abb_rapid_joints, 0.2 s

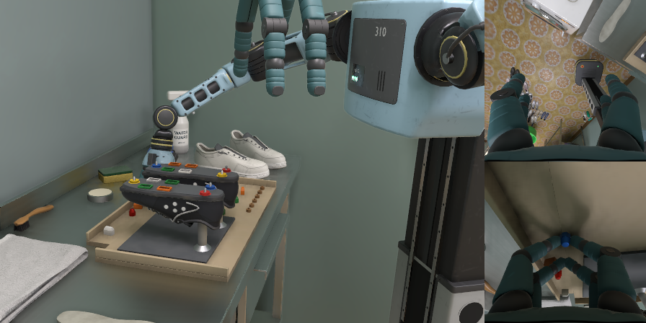R joints 60 62 -90 68 101 -50 -148, 500 -415 930, 15 21 -97, -83 56 0, 10, tips 18 -13 129, 19 14 130, -19 4 127, -19 -5 127. L joints -11 128 20 93 -52 93 -75, 430 388 1362, 0 0 -100, 0 -100 0, 112, tips 19 66 131, 19 -66 131, -19 -66 131, -19 66 131. Torso joints 888. Base. Camera 574 853 1413, -23 -93 -28, -97 23 3
T_ROB_R: MoveAbsJ [59.8,62.0,-90.3,67.9,101.2,-50.5,-147.6], vmax, fine, tool0;
T_ROB_R: g_MoveTo 10.2;
T_ROB_R: Set_thumb [18.5,-12.8,129.5];
T_ROB_R: Set_index [18.6,13.6,129.8];
T_ROB_R: Set_middle [-18.6,4.5,126.8];
T_ROB_R: Set_ring [-18.6,-5.4,126.8];
T_ROB_L: MoveAbsJ [-10.6,128.5,20.3,93.0,-51.9,93.5,-75.0], vmax, fine, tool0;
T_ROB_L: g_MoveTo 111.7;
T_ROB_L: Set_thumb [18.6,66.1,131.0];
T_ROB_L: Set_index [18.6,-66.1,131.0];
T_ROB_L: Set_middle [-18.6,-66.1,131.0];
T_ROB_L: Set_ring [-18.6,66.1,131.0];
Set_torso [888.2];
Set_base [0.0,0.0,0.0];

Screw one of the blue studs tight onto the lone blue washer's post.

T_ROB_R: MoveAbsJ [59.9,62.1,-90.3,68.0,101.2,-50.5,-147.5], vmax, fine, tool0;
T_ROB_R: g_MoveTo 0.0;
T_ROB_R: Set_thumb [18.5,-8.0,128.0];
T_ROB_R: Set_index [18.6,3.6,126.4];
T_ROB_R: Set_middle [-18.6,3.1,127.0];
T_ROB_R: Set_ring [-18.6,-3.6,126.9];
Set_base [-0.1,-0.1,0.0];
